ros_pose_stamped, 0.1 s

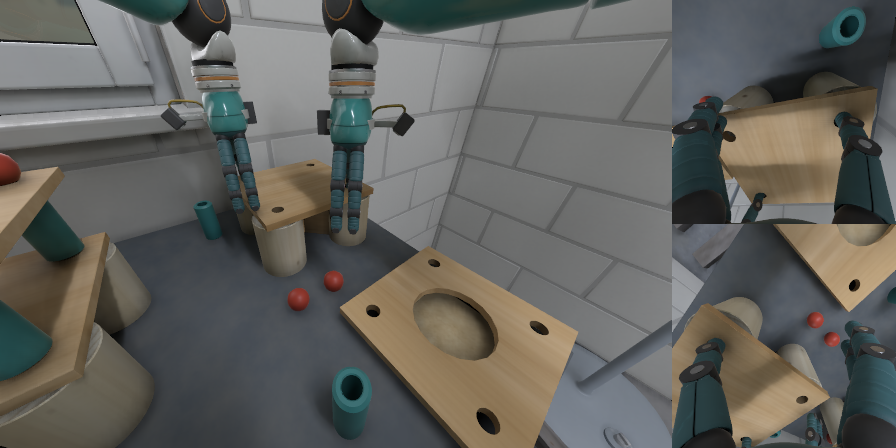R 521 -20 128, -8 0 -100, -99 11 8, 126, tips 0 -75 145, 12 74 147, -12 74 147. L 566 164 132, -7 -4 -100, 93 35 -8, 126, tips 0 68 148, 12 -74 147, -12 -74 147. Base. Head 0 34. Camera 196 0 304, 82 0 -57, 0 -100 0
right_pose: {position: {x: 0.5210, y: -0.0195, z: 0.1278}, orientation: {x: 0.666, y: -0.745, z: -0.027, w: 0.031}}
right_gripper: {position: 0.1261}
right_thumb: {thumb_x: 0.0000, thumb_y: -0.0753, thumb_z: 0.1452}
right_index: {index_x: 0.0115, index_y: 0.0741, index_z: 0.1468}
right_middle: {middle_x: -0.0115, middle_y: 0.0738, middle_z: 0.1468}
left_pose: {position: {x: 0.5655, y: 0.1640, z: 0.1319}, orientation: {x: -0.570, y: -0.821, z: 0.037, w: 0.016}}
left_gripper: {position: 0.1256}
left_thumb: {thumb_x: 0.0000, thumb_y: 0.0685, thumb_z: 0.1482}
left_index: {index_x: 0.0115, index_y: -0.0743, index_z: 0.1468}
left_middle: {middle_x: -0.0115, middle_y: -0.0742, middle_z: 0.1469}
base: {forward: 0.0000, left: 0.0000, turn_left: 0.000}
head: {pan: 0.003, tilt: 0.601}

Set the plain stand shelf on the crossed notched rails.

right_pose: {position: {x: 0.5244, y: -0.0276, z: 0.1252}, orientation: {x: 0.635, y: -0.771, z: -0.018, w: 0.040}}
right_thumb: {thumb_x: 0.0000, thumb_y: -0.0754, thumb_z: 0.1456}
right_index: {index_x: 0.0115, index_y: 0.0741, index_z: 0.1469}
right_middle: {middle_x: -0.0115, middle_y: 0.0731, middle_z: 0.1467}
left_pose: {position: {x: 0.5675, y: 0.1747, z: 0.1298}, orientation: {x: -0.542, y: -0.839, z: 0.024, w: 0.024}}
left_gripper: {position: 0.1261}
left_thumb: {thumb_x: 0.0000, thumb_y: 0.0883, thumb_z: 0.1392}
left_index: {index_x: 0.0115, index_y: -0.0735, index_z: 0.1469}
left_middle: {middle_x: -0.0115, middle_y: -0.0741, middle_z: 0.1470}
